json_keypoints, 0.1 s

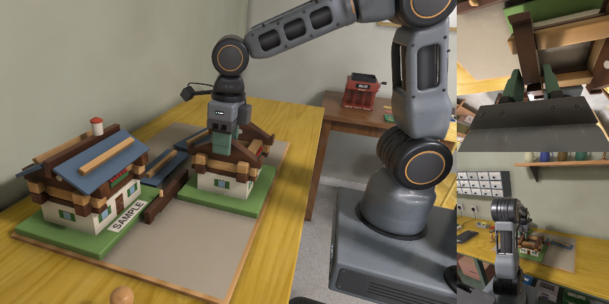R 445 112 1000, 1 0 -100, 0 -100 0, 37. Base. Camera 254 710 1289, 26 -86 -44, -95 -32 6
{"arm": {"points": [444.6, 111.4, 1119.9, 445.2, 140.4, 1000.1, 445.3, 83.5, 999.8]}, "base": [0.0, 0.0, 0.000]}

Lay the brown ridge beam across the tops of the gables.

{"arm": {"points": [445.6, 111.5, 1121.9, 446.2, 140.3, 1001.9, 446.3, 83.4, 1001.8]}}
